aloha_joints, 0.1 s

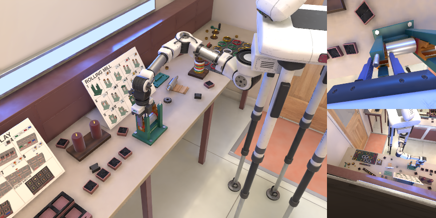R joints 29 101 -95 104 -80 82 96, 697 194 131, -1 1 -100, -38 -93 0, 42. Torso joints 632. Base. Camera 380 1172 1110, 16 -73 -66, -98 -22 0
[0.509, 1.755, -1.661, 1.819, -1.402, 1.434, 1.675, 0.38, 0.632, 0.000, 0.000, 0.000]

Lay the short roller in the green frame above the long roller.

[0.512, 1.772, -1.640, 1.817, -1.381, 1.450, 1.672, 0.38, 0.633, 0.000, 0.000, 0.000]
